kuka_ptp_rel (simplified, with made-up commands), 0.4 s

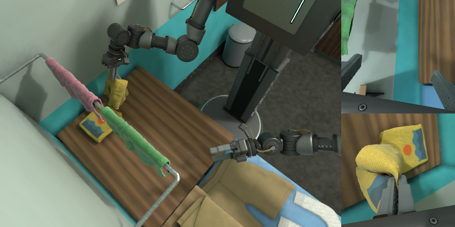R joints 31 -6 51 96 -38 -98 -103, 580 -429 1013, 46 6 -89, 89 0 46, 4. L joints 39 44 -93 100 32 -10 -39, 552 145 1004, 76 -61 -21, -17 12 -98, 110. Torso joints 930. Base. Camera 854 218 1882, -32 -33 -89, -68 73 -2

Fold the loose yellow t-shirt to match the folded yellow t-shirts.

R: PTP_REL {A1 1.51, A2 5.23, A3 -8.20, A4 -7.43, A5 2.11, A6 -3.40, A7 6.34}
R: GRIP(0.0)
